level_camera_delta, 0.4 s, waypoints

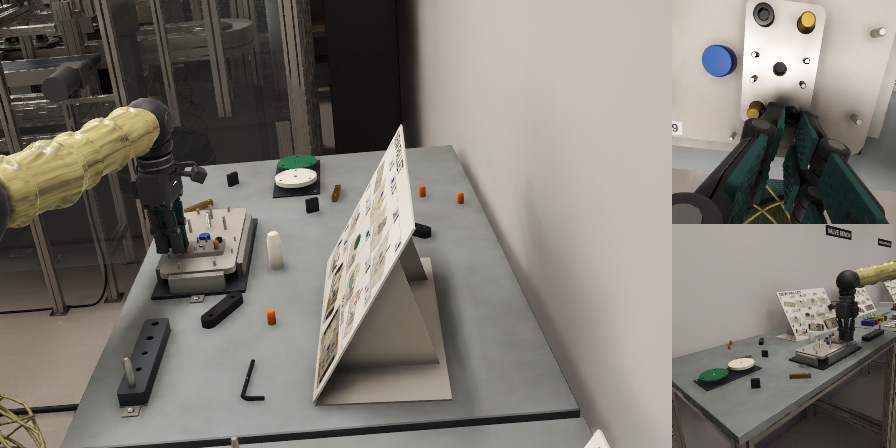R -356 600 1277, 1 100 1, -15 1 -99, 12. Base. Camera 672, -3 42 91, 100 8 0

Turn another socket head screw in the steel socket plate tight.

R502500487500426499515
